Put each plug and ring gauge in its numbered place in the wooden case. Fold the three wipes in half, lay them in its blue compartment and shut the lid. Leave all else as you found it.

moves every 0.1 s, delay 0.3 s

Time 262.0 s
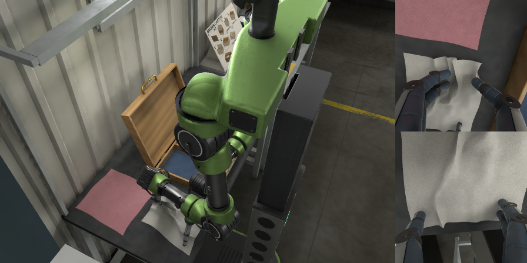C546 R493838432500600500546500589126t500424645i512574646m488574647e556759510 L460830467501600501545499589035t500526646i512475647m488475647e516758396

L501500493502500499500t500498499i500501499m500502499
Ri500499501 L501500493t500491497i500507498m500508498
Rt500502501 L501500493t500487495i500511497m500512496
L501500494501500500500t500483492i500514495m500514494
L501499494501500499500t500506503i500496502m500496502
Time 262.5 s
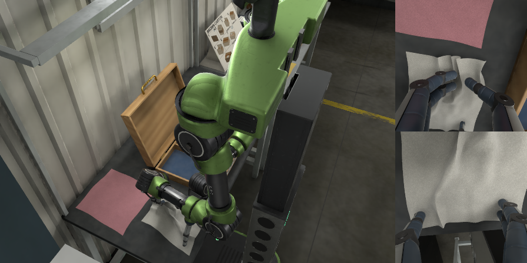C546 R493838432500600500546500589126t500424645i512575646m488574646e556759510 L460830464502600503545496589014t500515643i512484645m488485645e518757396

L500499494502500499500t500504503i500498502m500498502
Rt500502502m500501500 L500499494t500511506i500492504m500491504
L500500494m500495502
Ri500498501 L500500494501500500500
Rt500502501 L501500494501500499500
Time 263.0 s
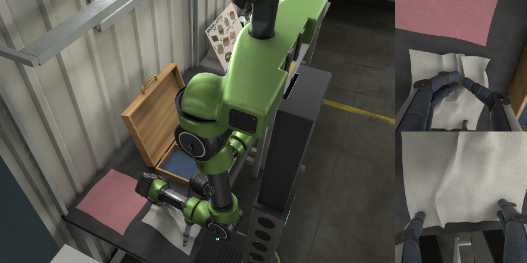C546 R493838432500600500546500589126t500424645i512575647m488575646e556759510 L460830461503600505545494589003t500510643i512489645m488490645e520757396

L501501494
Rt500503500i500498500m500500499 L501502495501501499500
L500503497
Rm500499500 L500504499
hold
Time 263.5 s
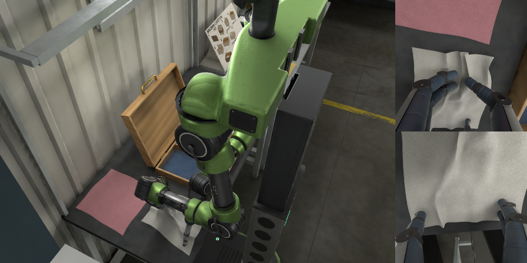C546 R493838432500600500546500589126t500424646i512574647m488575647e556759510 L460830459504600507545492589012t500515645i512486646m488486646e522757396

L501502500
Rt500503502
hold
Rt500504502
Rm500498501
hold
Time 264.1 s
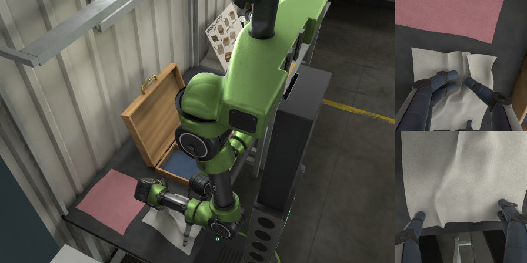C546 R493838432500600500546500589126t500424645i512574646m488575646e556759510 L460831458504600507546491589012t500515645i512486646m488486646e522757397

Ri500497501
L500501500
Rm500497502 L500502500499499501500
Ri500498502 L500504501
Rt500504502 L501505501
L501505500498500501500
Ri500498501 L501505500
Rm500497501 L500505500498500502500
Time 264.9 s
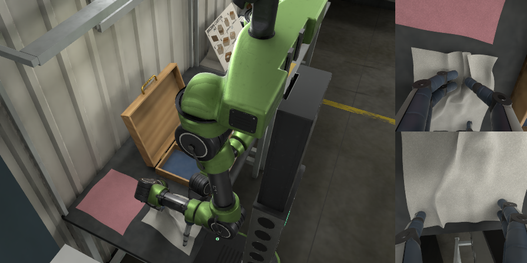C546 R493838432500600500546500589126t500425645i512574646m488575647e556759510 L459832458504600507545492589012t500515645i512486646m488486646e522757397

Ri500498500 L500506501
L501506501498500501500
Rm500497501 L501506501
L500505500498499501500
L500504500
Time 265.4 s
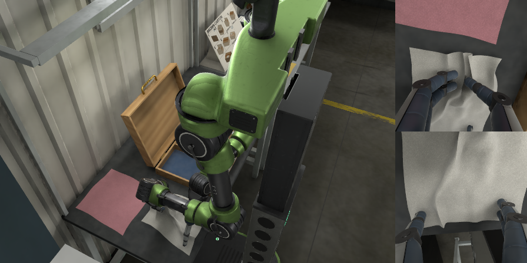C546 R493838432500600500546500589126t500425646i512574647m488574647e556759510 L460835458502600504545495589012t500515645i512486646m488486646e521757396

Rt500504501m500496501
hold
Ri500499500
hold
hold
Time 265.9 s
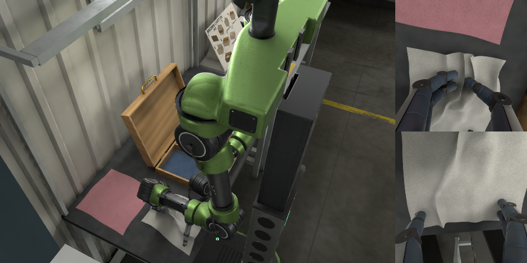C546 R493838432500600500546500589126t500425646i512574647m488575647e556759510 L460837459501600502544498590012t500515645i512486646m488486646e520757396

hold
Rt500504502i500499501
Lt500496500i500504500m500504500
hold
Lt500496500i500504500m500504500
Lt500496500i500505500m500504500
Rm500495502 Lt500496500m500504500
Lt500496500i500505500m500504500
Lt500496500i500505500m500505500
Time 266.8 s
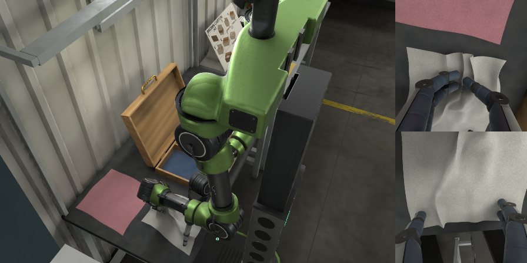C546 R493838432500600500546500589126t500425646i512574647m488574646e556759510 L460837459501600502544498590004t500511645i512489646m488490646e520757396

Lt500496500i500505500m500505500
Lt500495500i500505500m500505500
Lt500494500i500506500m500507500
Lt500494498i500505498m500506498
Lt500485492i500513494m500513494
Rm500495502 Lt500477487i500520490m500520490
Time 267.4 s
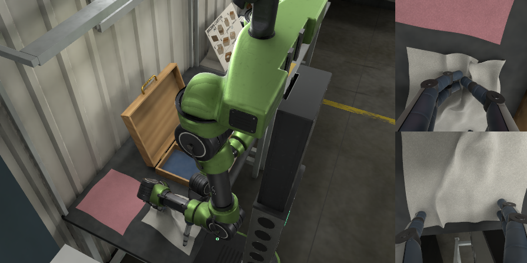C546 R493838432500600500546500589126t500425646i512574647m488574646e556759510 L460837459501600502544498590000t500507646i512494648m488493648e520757396

Lt500475485i500521489m500521489
Lt500476486
hold
Ri500500499
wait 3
Ri500500501
hold
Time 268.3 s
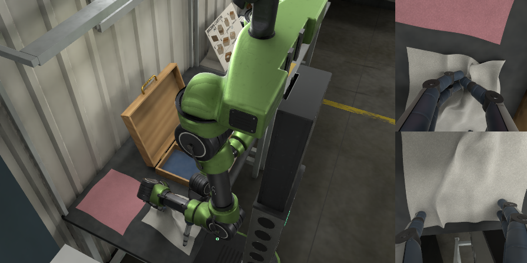C546 R493838432500600500546500589126t500425646i512574646m488574646e556759510 L460837459501600502544498590000t500506646i512496648m488495648e520757396

hold
hold
Rm500495503
hold
hold
Rm500494502
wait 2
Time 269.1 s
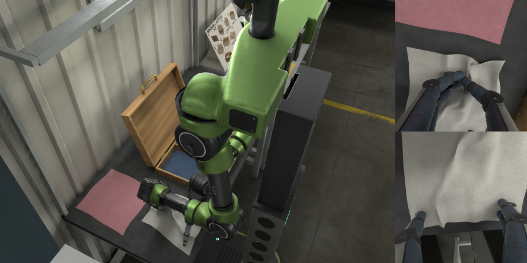C546 R493838432500600500546500589126t500425646i512574647m488574647e556759510 L460837459501600502544498590000t500506646i512496648m488495648e520757396

Rm500495501 L500498500
L500497499
L500494498
L500492498
L499490498
L499489498499501500500
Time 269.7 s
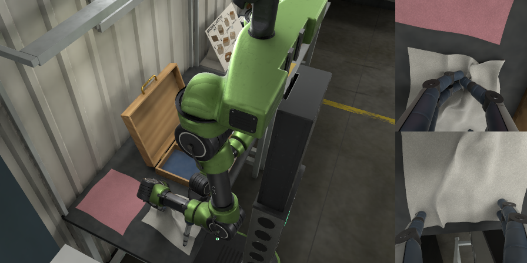C546 R493838432500600500546500589126t500425646i512574647m488574646e556759510 L459836458501600502544498590000t500506646i512496648m488495648e521757396

Ri500500499 L499488497
L499488497
L500488497
Rt500503501 L499488497499500501500
L499489497
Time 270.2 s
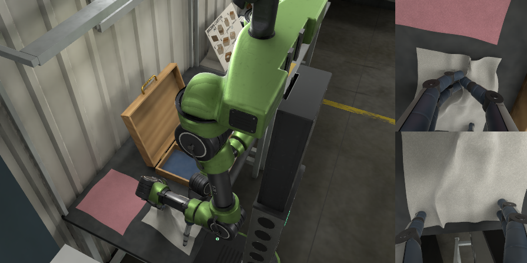C546 R493838432500600500546500589126t500425646i512574646m488574646e556759510 L459832457501600502545498589000t500506646i512496648m488495648e521757396

Ri500500501 L499489497
L499489497
L499488497
L499488498
Rm500495502 L499489498499500500500
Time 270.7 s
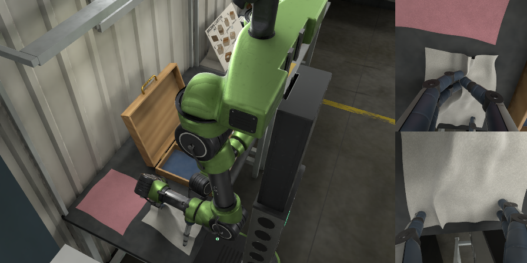C546 R493838432500600500546500589126t500425645i512575646m488574646e556759510 L458827456500600501545499589000t500506646i512496648m488495648e523756395

L500491498
L500494499
Ri500499500
L500498500
hold
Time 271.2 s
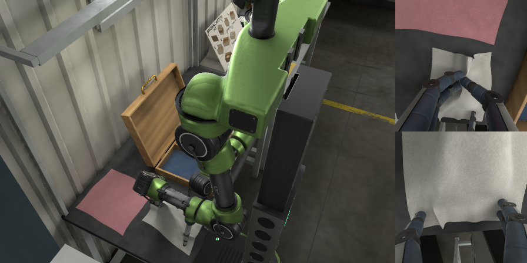C546 R493838432500600500546500589126t500425645i512574647m488574646e556759510 L458823455500600500545500589000t500506646i512496648m488495648e523756395

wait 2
Rt500504502m500495503 Lt500483491i500513494m500513494
Lt500501501i500495502m500496502
Lt500529506i500462506m500465506
Lt500551504i500446503m500443502
Lt500558500i500440497m500440497
Rm500495501 Li500461494m500459493
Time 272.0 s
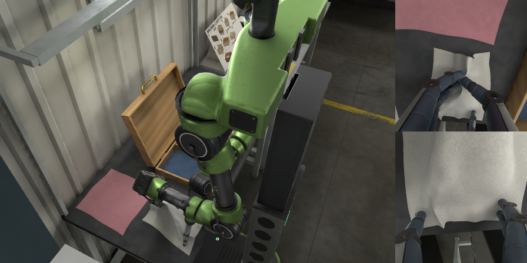C546 R493838432500600500546500589126t500425646i512574646m488574647e556759510 L458822455500600500545500589000t500506646i512496648m488494648e524756395

Rt500503501 Lt500525494i500476494m500478494
Lt500513496
Lt500508497
Ri500501500
hold
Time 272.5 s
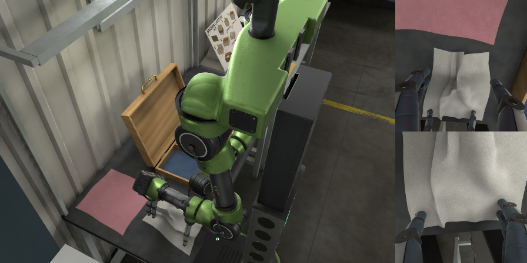C546 R493838432500600500546500589126t500425646i512574647m488574647e556759510 L458822455500600500545500589119t500567649i512431648m488430648e523756395

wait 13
Lt500499500i500501500
Lt500491500i500509500m500509500
Lt500488500i500511500m500511500
Lt500489499i500510499m500511499
L501500501t500490499i500510499m500510499
Lt500489500i500510500m500511500
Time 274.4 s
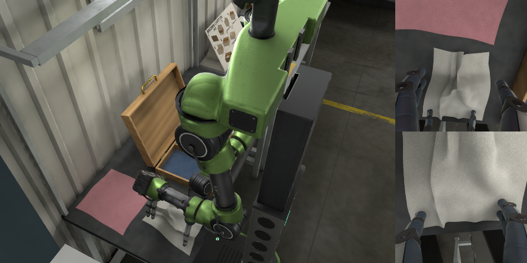C546 R493838432500600500546500589126t500425645i512574647m488574647e556759510 L458822455500600500545500589126t500573646i512429647m488428647e524756395

Ri500500499 Lt500488500i500512500m500512500
L500500500t500487500i500512500m500512500
Lt500488500i500511500m500512500
Lt500488500i500512500m500512500
Ri500500501 Lt500488500i500512500m500512500
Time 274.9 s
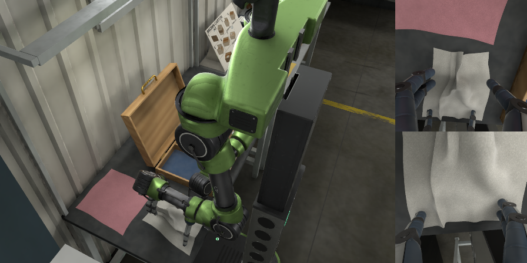C546 R493838432500600500546500589126t500425645i512574647m488574647e556759510 L458822455500600500545500589091t500555646i512446647m488447647e523756395

Lt500497500i500502500m500502500
Lt500489498i500508499m500508499
Lt500498500i500501500m500501500
Lt500490499i500508499m500508499
Lt500501501i500501500m500500501
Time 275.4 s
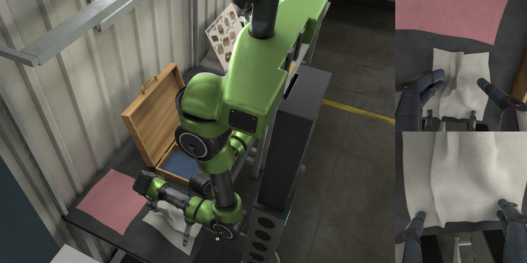C546 R493838432500600500546500589126t500425645i512575646m488574647e556759510 L458822455500600500545500589058t500538645i512462647m488463647e523756395

Li500501500m500501500
hold
L501500501t500502500
L501500502
L501500502
